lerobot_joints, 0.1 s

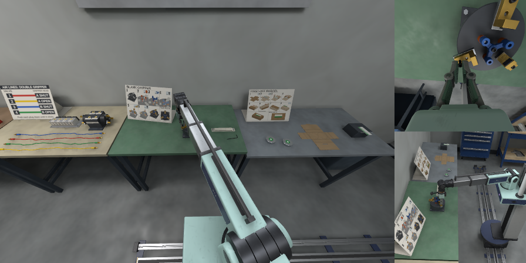R joints -21 92 154 154 0 -92 -168, 768 270 124, 0 0 -100, 15 -99 0, 8. Torso joints 691. Base. Head -1 47. Camera 35 169 821, 68 -1 -73, -2 -100 0
{"j1.pos": -20.6, "j2.pos": 92.3, "j3.pos": 153.9, "j4.pos": 153.9, "j5.pos": 0.0, "j6.pos": -92.2, "j7.pos": -168.2, "grip.pos": 9, "t1.pos": 691.4, "forward.pos": 0.0, "left.pos": 0.0, "turn_left.pos": 0.0, "pan.pos": -0.9, "tilt.pos": 46.8}

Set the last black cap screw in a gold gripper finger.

{"j1.pos": -20.6, "j2.pos": 91.8, "j3.pos": 153.8, "j4.pos": 153.8, "j5.pos": 0.0, "j6.pos": -91.8, "j7.pos": -168.2, "grip.pos": 6, "t1.pos": 691.4, "forward.pos": 0.0, "left.pos": -0.1, "turn_left.pos": 0.0, "pan.pos": -0.8, "tilt.pos": 46.8}
